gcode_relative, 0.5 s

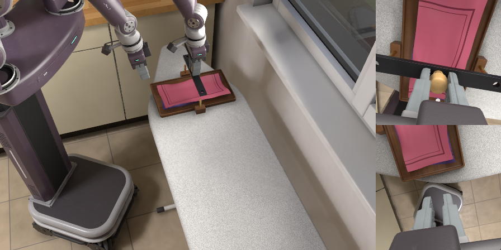R 366 117 1045, 17 10 -98, 53 -85 0, 16. L 508 236 1004, 0 0 -100, 58 -82 0, 25. Base. Camera 816 -769 1975, -20 60 -78, 95 32 0

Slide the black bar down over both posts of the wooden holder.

T2 G91 G1 X-5.2 Y-5.7 Z-8.7 A0.0 B-0.3 C0.7 S0.0
